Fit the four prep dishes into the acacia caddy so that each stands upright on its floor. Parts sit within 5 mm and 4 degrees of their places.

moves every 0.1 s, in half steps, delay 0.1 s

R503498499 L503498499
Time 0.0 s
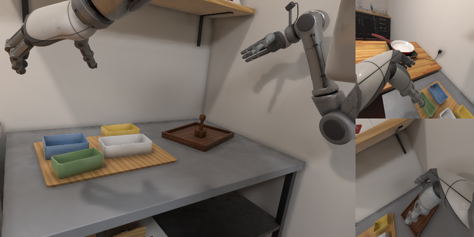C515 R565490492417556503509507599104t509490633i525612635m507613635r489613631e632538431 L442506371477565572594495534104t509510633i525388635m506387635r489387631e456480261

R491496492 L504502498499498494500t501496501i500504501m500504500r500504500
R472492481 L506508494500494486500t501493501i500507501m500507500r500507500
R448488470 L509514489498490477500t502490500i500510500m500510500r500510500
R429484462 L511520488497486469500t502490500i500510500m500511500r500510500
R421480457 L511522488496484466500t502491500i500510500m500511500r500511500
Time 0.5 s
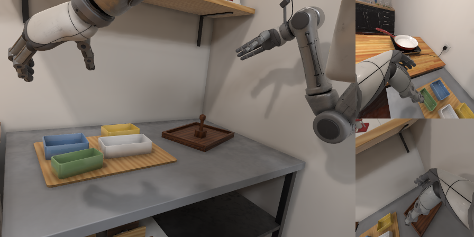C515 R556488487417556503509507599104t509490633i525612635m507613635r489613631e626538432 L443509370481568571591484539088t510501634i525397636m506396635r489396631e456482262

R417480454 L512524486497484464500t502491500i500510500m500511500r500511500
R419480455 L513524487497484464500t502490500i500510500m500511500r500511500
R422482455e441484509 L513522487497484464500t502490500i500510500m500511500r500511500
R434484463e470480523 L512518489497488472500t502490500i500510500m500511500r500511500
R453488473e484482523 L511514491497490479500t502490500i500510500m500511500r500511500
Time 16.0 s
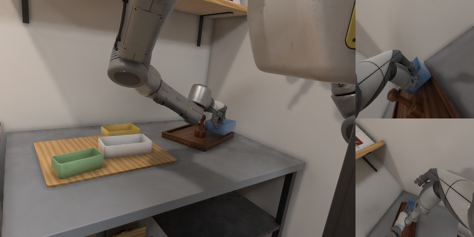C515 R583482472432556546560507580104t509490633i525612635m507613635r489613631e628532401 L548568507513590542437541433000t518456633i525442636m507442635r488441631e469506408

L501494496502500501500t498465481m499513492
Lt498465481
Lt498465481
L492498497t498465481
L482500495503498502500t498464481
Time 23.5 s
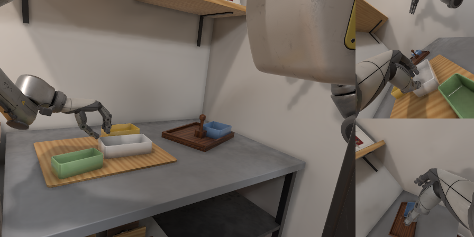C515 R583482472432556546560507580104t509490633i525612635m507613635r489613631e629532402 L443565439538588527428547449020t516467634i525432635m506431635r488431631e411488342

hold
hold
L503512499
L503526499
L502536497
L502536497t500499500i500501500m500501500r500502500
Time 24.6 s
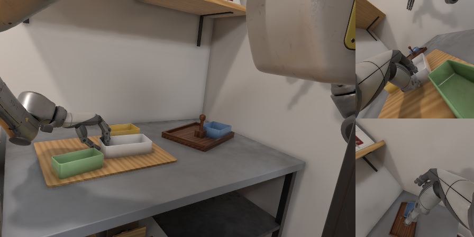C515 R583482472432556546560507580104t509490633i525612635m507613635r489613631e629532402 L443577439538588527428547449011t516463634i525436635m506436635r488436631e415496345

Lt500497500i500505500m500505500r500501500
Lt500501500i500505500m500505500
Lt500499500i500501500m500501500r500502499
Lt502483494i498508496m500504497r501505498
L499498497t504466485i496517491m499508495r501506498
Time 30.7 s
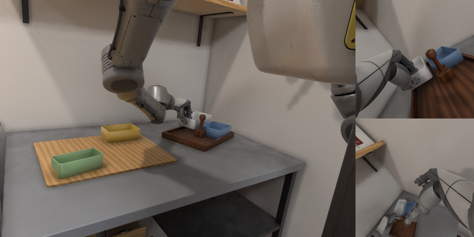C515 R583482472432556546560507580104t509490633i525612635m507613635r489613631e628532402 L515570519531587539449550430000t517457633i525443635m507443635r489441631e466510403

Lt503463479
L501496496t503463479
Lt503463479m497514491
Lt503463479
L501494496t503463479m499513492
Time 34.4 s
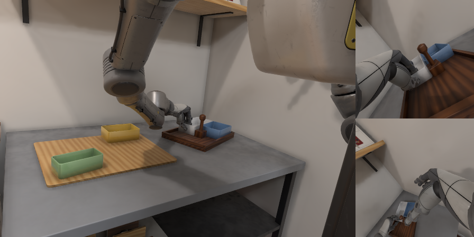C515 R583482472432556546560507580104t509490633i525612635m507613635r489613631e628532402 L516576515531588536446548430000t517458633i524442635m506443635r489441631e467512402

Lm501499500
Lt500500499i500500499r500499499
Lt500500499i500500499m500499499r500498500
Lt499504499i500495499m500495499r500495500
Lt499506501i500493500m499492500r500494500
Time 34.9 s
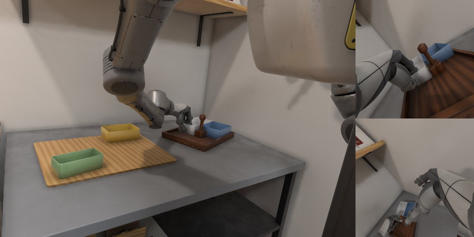C515 R583482472432556546560507580104t509490633i525612635m507613635r489613631e628532402 L515576515530588536446547430004t517460633i525440635m507440635r489439631e467512402

Lm499494500
L502482497t499505501i500495501m499495501r500496500
L502456497t500502501r500497500
L491442484500494500500
L476448460498486499500
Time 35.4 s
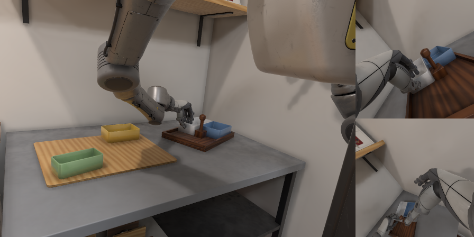C515 R583482473431556546560507580104t509490633i525612635m507613635r489613631e628532402 L515570515530588536446547430020t516468634i525432635m506432635r489431631e463510402

L461464436497476498500
L450482416498470499500
L444496404497466501500
L442500403497464501500e441520408
L442500406496462499500
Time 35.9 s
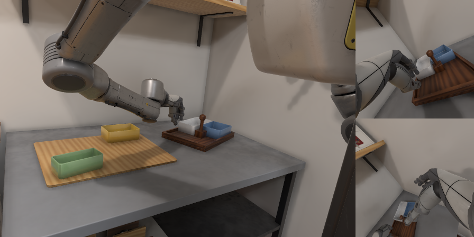C515 R583482472431556546560507580104t509490633i525612635m507613635r489613631e628532402 L502564495520589541466545417020t516467634i525432635m506432635r489431631e441509384

L442502406496462499500
L442502406497464501500
L441502405497464501500
L442502403497462501500e477510420
L442504403496462502500
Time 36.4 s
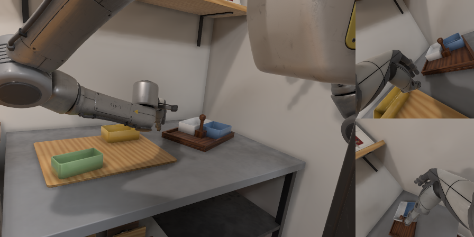C515 R583482472431556546560507580104t509490633i525612635m507613635r489613631e628532401 L486564470506590543497543410020t516467635i525432635m506432635r489431631e430513359

L442504406494462501500
L444504407494462501500
L442504406496462502500e493502428
L442502406496462502500e493498431
L441502408496462502500e498500431
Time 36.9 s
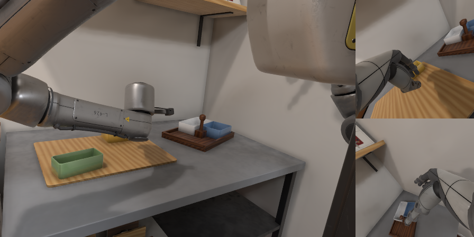C515 R583482472431556546560507580104t509490633i525612635m507613635r489613631e628532402 L469564445492592539528540413020t516467635i525432635m506432635r489431631e425514338

L440504407496462502500e500498432
L441506405494462501500e501496433
L441504408494462501500e503494435
L441502408496462502500e503492437
L441504408496462502500e504490440
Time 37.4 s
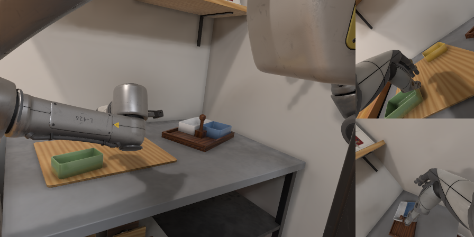C515 R583482472432556546560507580104t509490633i525612635m507613635r489613631e628532402 L453564420480593531556537426020t516467635i525432635m506432635r489431631e424512318

L448504419496466502500
L462502438496474502500
L476504460496484502500
L491504482497492501500
L497502493
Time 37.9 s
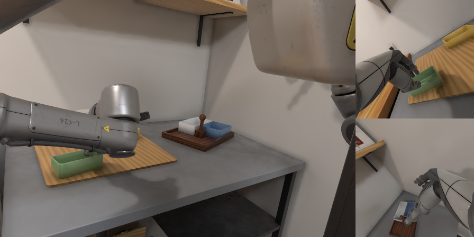C515 R583482472432556546560507580104t509490633i525612635m507613635r489613631e628532402 L442565404473593524571536440020t516467635i525432635m506432635r489431631e425509306

hold
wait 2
L504498498
L504500498
L503512499
L501526498
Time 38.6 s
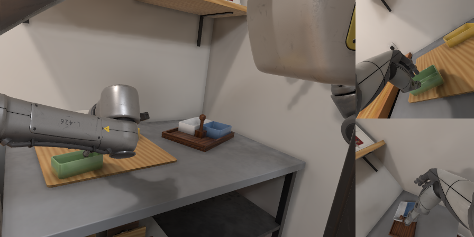C515 R583482472432556546560507580104t509490633i525612635m507613635r489613631e628532402 L442565403473593523572536440020t516467635i525432635m506432635r489431631e426509305

L501536498e508512506
L502538497t500497500i500502500m500502500r500502500e508512506
L502532497t501494500i500505500m500505500r500505500e509514504
L504526498t501494500i500505500e509514504
L503514499t501495500i500505500m500505500r500505500
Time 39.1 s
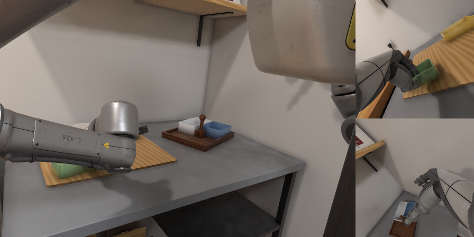C515 R583482472432556546560507580104t509490633i525612635m507613635r489613631e628532402 L442574403473593523572536440015t516465635i525434635m506434635r489433631e428512305

Lt501495500i500505500m500505500r500501500
Lt501495500i500505500m500505500
Lt501495500i500506500m500505500r500499500
Lt500499499i500503499m500501499r500501500
Lt502483493i498509496m500505497r500503499
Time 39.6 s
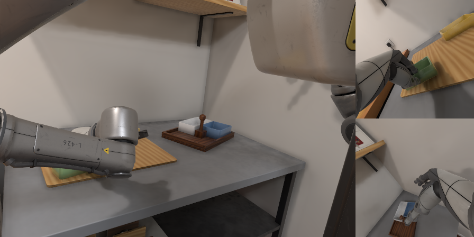C515 R583482472432556546560507580104t509490633i525612635m507613635r489613631e628532402 L442576404473593523572536440002t517459635i525441636m506440636r489436631e428513306

Lt504467483i496517491m500510494r500505498
Lt506456474i495523488m499513493r500506498
Lt506459476m499513493
Lt505460476i496524487m499513493
Lt505461477i495525487
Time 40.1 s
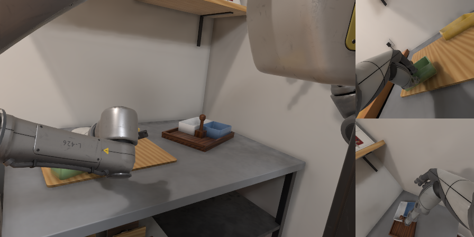C515 R583482472432556546560507580104t509490633i525612635m507613635r489613631e628532402 L442577403473594523572535440000t518455633i525441635m506441635r489439630e428513306

Lt505461477r500504499
Lt505461477
Lt505461477
L503496499t505461477r500505498
Lt505461477
Lt505461477
Lt505461477
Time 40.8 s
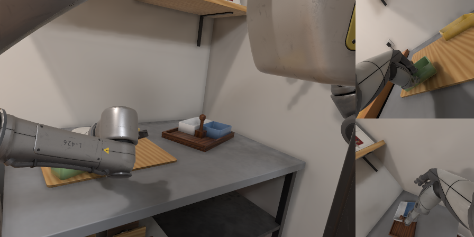C515 R583482472432556546560507580104t509490633i525612635m507613635r489613631e628532402 L442577404473594523572535440000t518455633i525441635m506441635r488440631e428513306

L501486498t504461477
L501468498t504461477
L501448498t504461477
L504434498t504461477e483478503
L504436498t504461477e483478508
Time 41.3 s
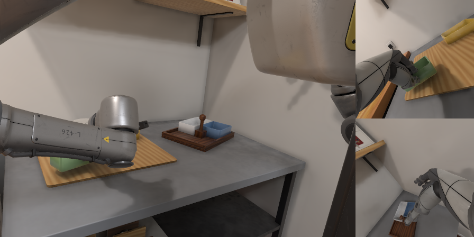C515 R583482472432556546560507580104t509490633i525612635m507613635r489613631e628532402 L441569404473594523572535440000t518455633i525441635m506441635r488440631e427511305

L503450499t504461477e488484507
L501470498t504461477e494492506
L501482498t504461477e498496503
Lt504461477e499500504
Lt504461477i495525486
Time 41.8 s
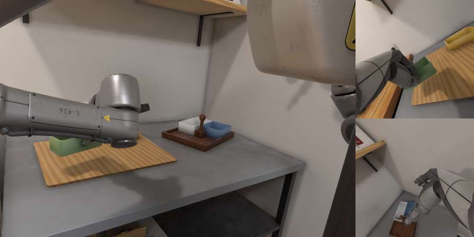C515 R583482472432556546560507580104t509490633i525612635m507613635r489613631e628532402 L441560404473594523572535440000t518455633i525441635m506441635r488440631e424507306

L504498498501500503500t504461477
L502496497t504461477
Lt504461477
L514496507t503461477i496526486
L535496523t503461477
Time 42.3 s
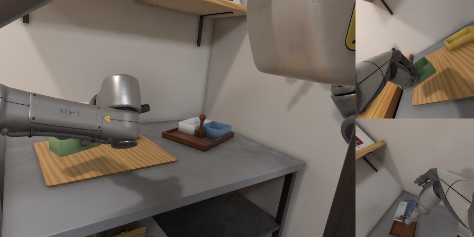C515 R583482472432556546560507580104t509490633i525612635m507613635r489613631e628532402 L442560404472593523572536440000t518455633i524441635m506441635r488441630e424507306

L557496541t503461477e531558554
L576498556t503461477e544572575
L585496564t503461477e555576587
L586496565t503461477m499512494e561570592
L586496565t503461478e564562591
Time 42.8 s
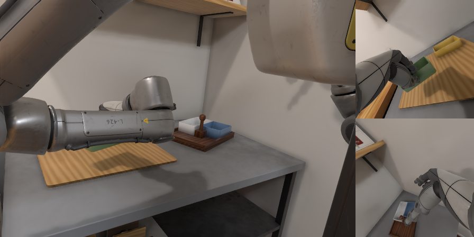C515 R583482473432556546560507580104t509490633i525612635m507613635r489613631e628532402 L459560417472593523572536441000t518455633i524441635m506442635r488441630e434523321

L588496563501500498500t503462478e569554592
L588496563t503461478
L588496563500500500500t503461477e598552573
L586496565t502461477r500503499e609548563
L588498563t502461478e598532570
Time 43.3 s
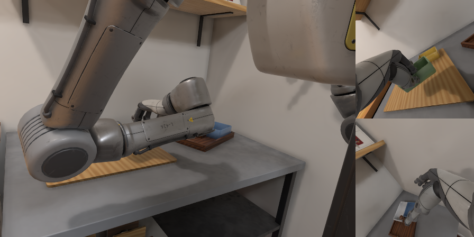C515 R583482473432556546560507580104t509490633i525612635m507613635r489613631e628532402 L482560435472593522572536441000t518455633i524441635m505442635r488441630e454538343

L586498562t502461478e579514579
L585496564t502461478e574506581
L585496564501500498500t502461478e576498580
L585496564t502461478e577492576
L586496562500500500500t501462478e578486571
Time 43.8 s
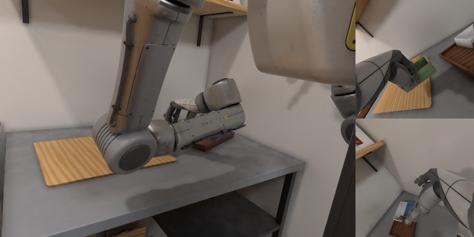C515 R583482473432556546560507580104t509490633i525612635m507613635r489613631e628532402 L505560453472594522573535441000t518455633i524441635m505442635r488441630e477543363

L586496562t501462478e579482569
L585496564t501462478e578476567
L585496564t501462478m501511494e579472565
L585496564t501462478e581464562
L583498563t501462478e574454566
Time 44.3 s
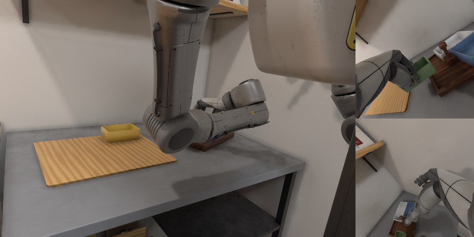C515 R583482473432556546560507580104t509490633i525612635m507613635r489613631e628532402 L528560471471593521573536441000t518455633i524441635m506442635r488441630e499537381

L574510554t501462478e554448567
L553530540t501462478e534454557
L527540528t500462478e518466541
L507538519t500462478e504476529
L495528511499500497500t500462478e497484519
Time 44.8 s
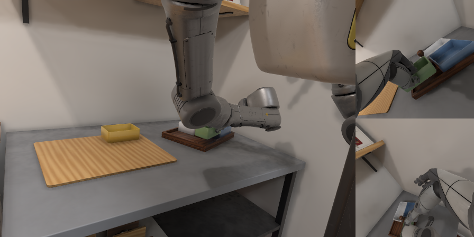C515 R583482473432556546560507580104t509490633i525612635m507613635r489613631e628532402 L544567484471593521572536441000t518455633i524441635m507442635r488441630e512526396

L493512503t500462478e494488513
L497502498t500462478e496492509
Lt500462478
Lt500462478
Lt500462478
Lt500462478
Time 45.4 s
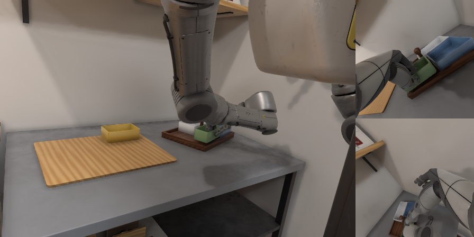C515 R583482472431556546560507580104t509490633i525612635m507613635r489613631e628532402 L543570485472594521573535441000t518455633i524441635m507442635r488441630e511523399

Lt499462478
L497496498t499462478
L495498497t499462478
Lt499462478
L496498495t499462478
L498496496t499462478
Lt499462478
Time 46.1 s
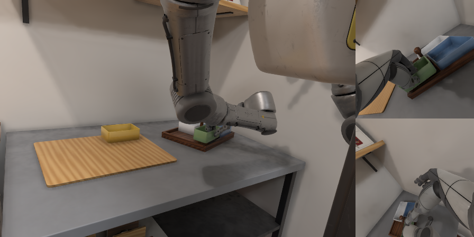C515 R583482473431556546560507580104t509490633i525612635m507613635r489613631e628532402 L542571485472594521573535441000t518455633i524441635m507442635r488441630e511524399

L498496499t499462478
L496498507498502499500t499462479
L493498517496506495500t499462479
L493498514496506495500t498462479
L496498507498502496500t498462479
L498502499t498462479
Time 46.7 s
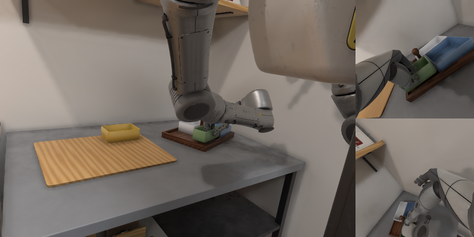C515 R583482473431556546560507580104t509490633i525612635m507613635r489613631e628532402 L542571488475595519572532438000t518455633i524441635m507442635r488441630e510523400

L498506496t498462478
L498512496t498462479
L498514496t498462479
L498512496499500497500t498462479
L498510496t498462479
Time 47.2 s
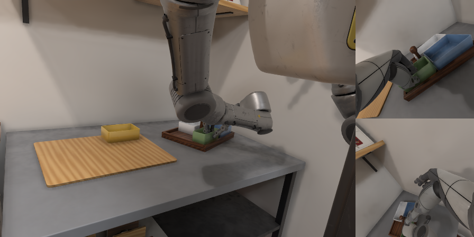C515 R583482472431556546560507580104t509490633i525612635m507613635r489613631e628532402 L542574488476595519572531438000t518455633i524441635m507442635r488441630e510523399

Lt498462479
L498500496t498463479
Lt497463479
Lt497463479
Lt499469485i497521490m499509496
L499498497498500499500t498488496i499509497m500503499r500501500
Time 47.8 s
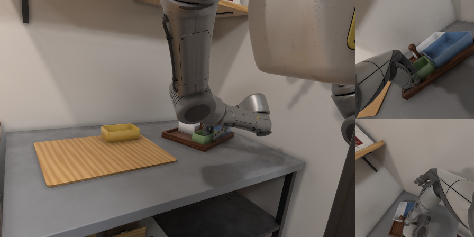C515 R583482472431556546560507580104t509490633i525612635m507613635r489613631e628532402 L542576487477596518573530438000t518455633i524441635m507442635r488441630e510524399

L499496497t500501500i501500500m501500500r500499500
L498494499i501500500m500499500
L498492499t500500499i500499499r500499500
L499490497t500500499m500499499r500498500
L498490496t500501499i499498499m500497499r500497500
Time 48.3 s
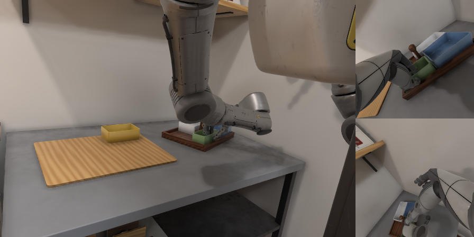C515 R583482473431556546560507580104t509490633i525612635m507613635r489613631e628532402 L542575487477596518573529438003t517459634i525439635m506440635r488440630e510524399

Lt499505500i499494500m500494500r500494500
L497496498t499507501i500494501r500495501
Lt499505501i501497501
hold
L499496497t500502500i501500500m500498500r500498500
L499476497t500502500i500498500m500497500r500497500
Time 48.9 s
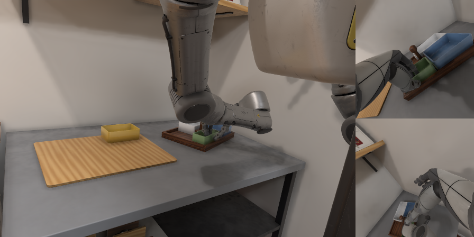C515 R583482472431556546560507580104t509490633i525612635m507613635r489613631e628532402 L542574487477596518573529438015t516465634i525434636m506434635r488434631e510523399

L497452498
L480444494500502500500e466492511
L458450491e445498507
L428470485502504501500e425508493
L406490483503504502500e412514480
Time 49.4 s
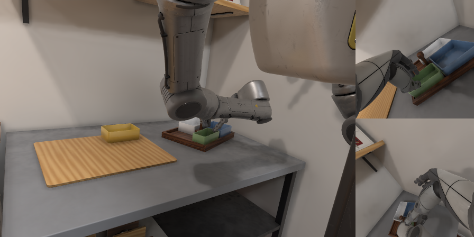C515 R583482472431556546560507580104t509490633i525612635m507613635r489613631e628532402 L538564487478596518572529437019t516467634i525432636m506431635r488431631e503523400

L398502480503504502500e408514472
L398504480503506502500e409510468
L398502480502506504500e410504466
L397502482502504504500e414500464
L400502481503504502500e415496462
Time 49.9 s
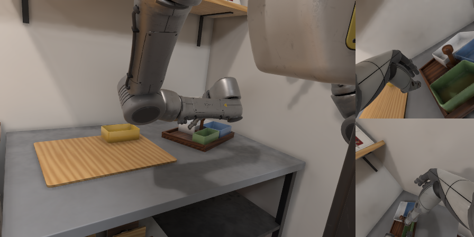C515 R583482472431556546560507580104t509490633i525612635m507613635r489613631e628532402 L511563482477595522568532434019t516467634i525432636m506431635r488431631e477526392

L400502481503506502500e417492459
L398502480503506502500e418488457
L398502480503504502500e422484458
L400502481503504502500e426480455
L400502481503506502500e429476455
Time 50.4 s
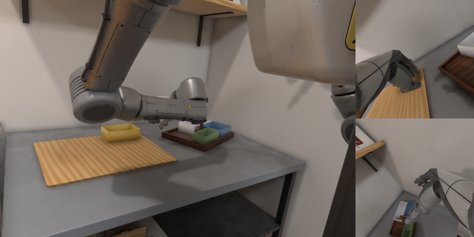C515 R583482472431556546560507580104t509490633i525612635m507613635r489613631e628532402 L484564478476594526564535432019t516467634i525432636m506431635r488431631e454524380

L401502482502506504500e434474456
L407502481503504502500e440472457
L423500485503502502500
L447500489502502501500
L473500494
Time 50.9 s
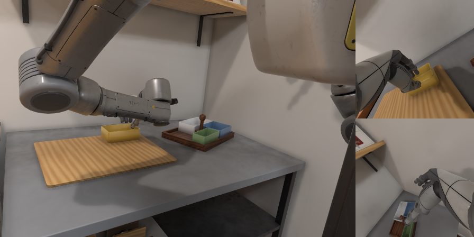C515 R583482472432556546560507580104t509490633i525612635m507613635r489613631e628532402 L459565474475592529561538430019t516467634i525432636m506431635r488431631e437517368

L491498496
hold
hold
hold
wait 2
L506498499
